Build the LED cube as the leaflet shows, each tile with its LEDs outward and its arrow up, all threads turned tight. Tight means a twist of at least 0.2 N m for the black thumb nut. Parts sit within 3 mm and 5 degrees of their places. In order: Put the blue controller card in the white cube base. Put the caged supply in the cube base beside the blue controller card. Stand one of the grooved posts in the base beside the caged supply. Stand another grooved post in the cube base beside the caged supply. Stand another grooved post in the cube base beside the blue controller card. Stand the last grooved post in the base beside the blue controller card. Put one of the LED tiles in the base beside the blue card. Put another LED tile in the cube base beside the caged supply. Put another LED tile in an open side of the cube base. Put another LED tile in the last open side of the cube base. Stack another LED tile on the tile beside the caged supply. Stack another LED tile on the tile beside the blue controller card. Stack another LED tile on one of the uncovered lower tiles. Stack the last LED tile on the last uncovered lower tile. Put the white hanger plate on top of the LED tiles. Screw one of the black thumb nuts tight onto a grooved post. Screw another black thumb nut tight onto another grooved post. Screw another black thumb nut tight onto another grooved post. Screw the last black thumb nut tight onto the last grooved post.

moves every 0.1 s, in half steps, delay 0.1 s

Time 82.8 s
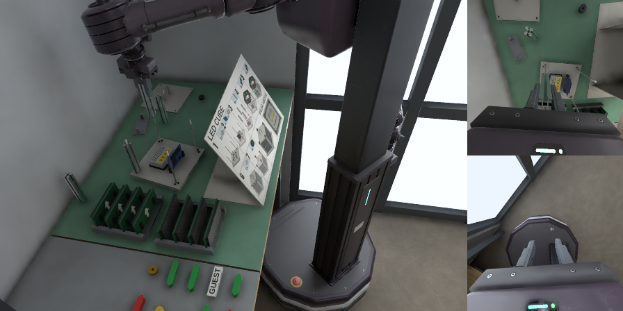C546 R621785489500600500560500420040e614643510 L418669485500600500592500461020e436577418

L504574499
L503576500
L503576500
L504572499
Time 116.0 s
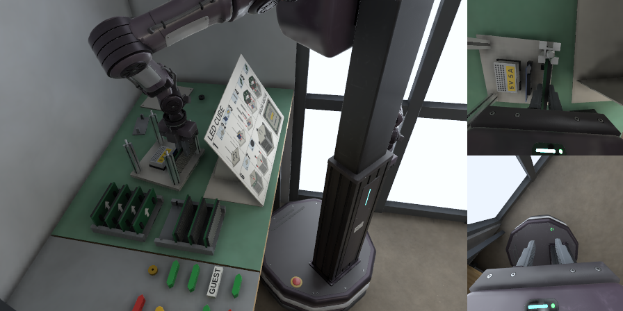C546 R621785489500600500560500420040e614643511 L445707453500600500592500461011e443581402

L502520499
L502512499
L503506500
hold
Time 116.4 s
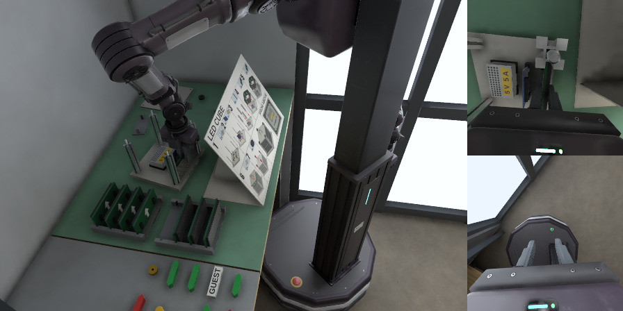C546 R621785489500600500560500420040e614643510 L445711453500600500592500461011e443584404

hold
L502498499
hold
hold
L503498500
L503498500500500500513
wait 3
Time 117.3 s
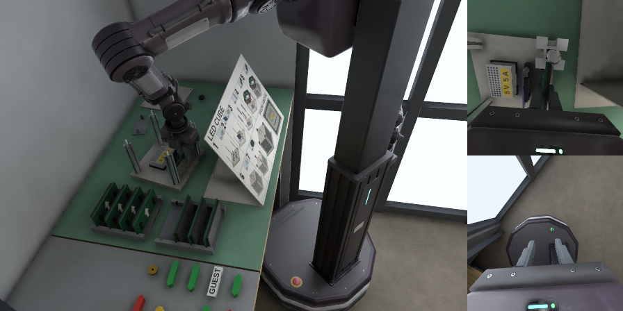C546 R621785489500600500560500420040e614643510 L445711453500600500592500461011e443584405

hold
hold
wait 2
L504484499
L504468499
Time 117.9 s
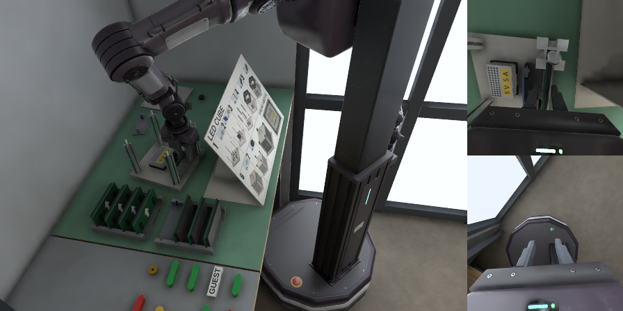C546 R621785489500600500560500420040e614643510 L445711454500600500592500461024e442584405

L500444500
L492424496
L466418490500498500500
L443420482500496500500
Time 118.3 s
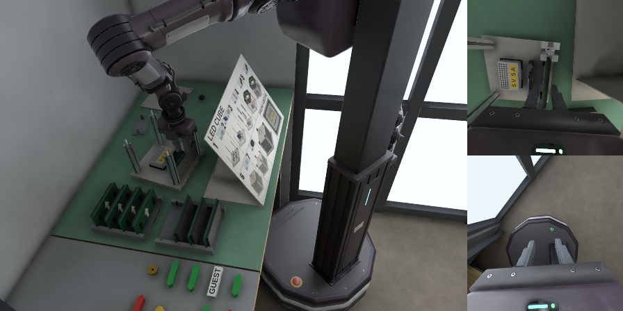C546 R621785489500600500560500420040e614643510 L444700453500600500592500461024e444577400

L438430475500496500500
L445448468500496500500
L450478447500494500500
L455506426500494500500
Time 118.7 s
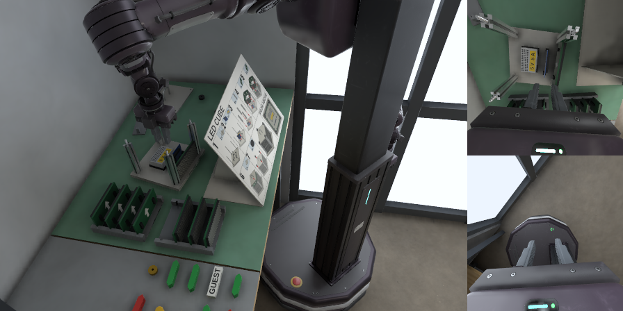C546 R621785489500600500560500420040e614643510 L431685448500600500593500464024e448568393

L466524407500492500500
L477530391500492500500
L485530386500492500500
L489530388500492503500
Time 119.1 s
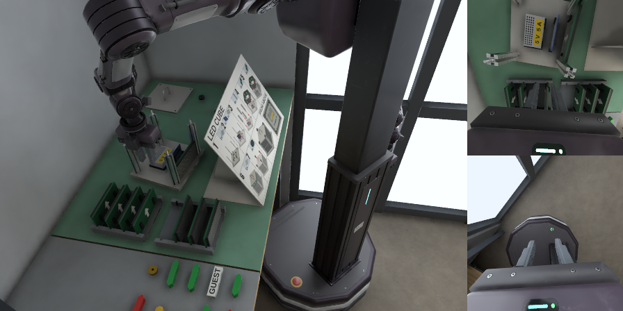C546 R621785489501600500560500420040e614643511 L423689428501600500595499469024e452563389

L486532404500492503500
L485532427500494500500
L488532459
L496528483
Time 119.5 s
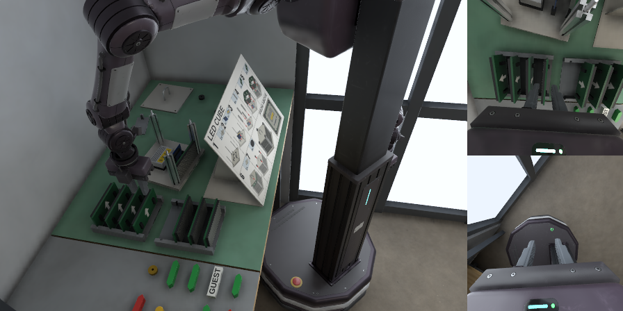C546 R621785489500600500560500420040e614643510 L419697407500600500597500474024e452562389

L500516497
hold
hold
hold
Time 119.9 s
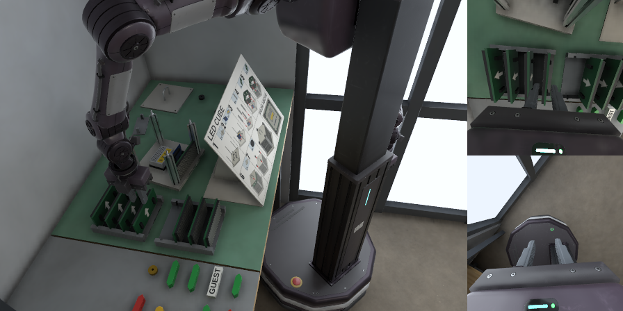C546 R621785489500600500560500420040e614643510 L418701405500600500597500475024e451564390

L503512500
L501528502501498502500
L501544502
L503554500
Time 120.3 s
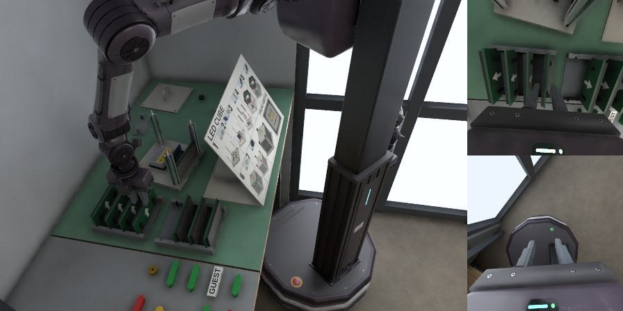C546 R621785489500600500560500420040e614643510 L418704405500600501597500475024e450567391

L503544500
L504526499
L504510499
L503502500
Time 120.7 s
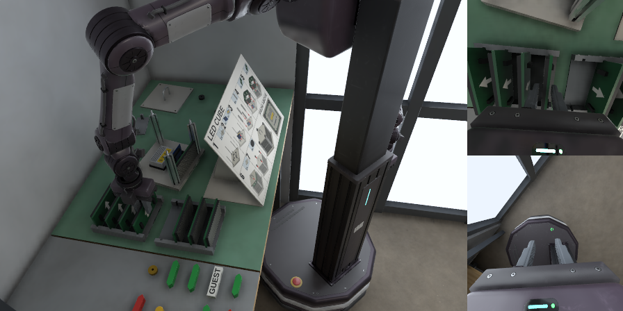C546 R621785489500600500560500420040e614643510 L418714405500600501597500476024e447574395

hold
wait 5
L501498502
hold
hold
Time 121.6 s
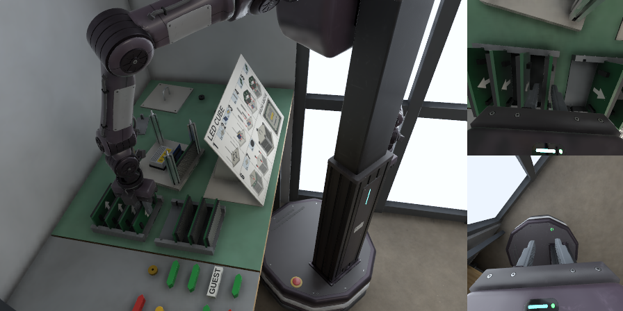C546 R621785489500600500560500420040e614643510 L418714405500600501597500475024e447574395

hold
L502498499500500500476
hold
hold
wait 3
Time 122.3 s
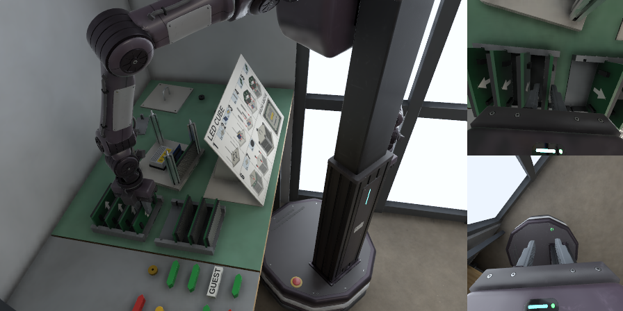C546 R621785489500600500560500420040e614643510 L418714405500600501597500475014e447575395

hold
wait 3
L503484500
L503466500
L502442503
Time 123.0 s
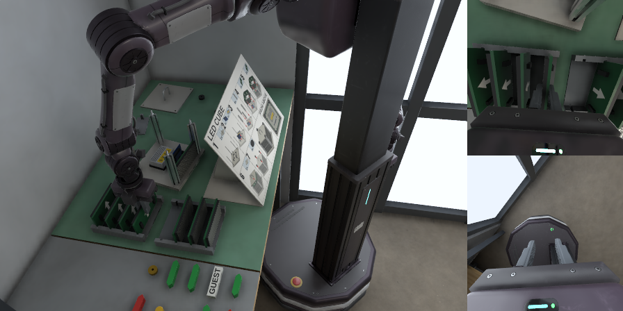C546 R621785489500600500560500420040e614643510 L418713405500600501597500475011e447574395

L501426512
L496424540500504500500e521464475
L493430569500506500500
L491434587499506498500
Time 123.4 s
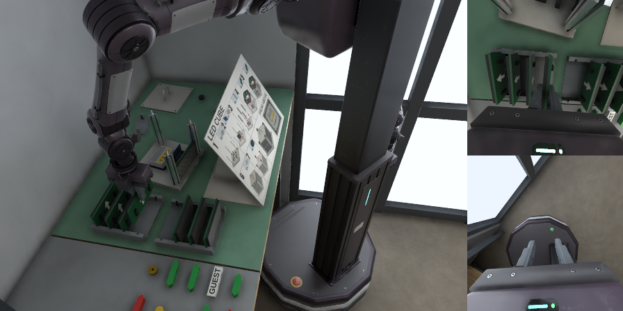C546 R621785489500600500560500420040e614643510 L418699409499600501597501474011e451564390

L490436596499506498500
L486436601500506500500
L489436601500508500500
L490436600500508500500
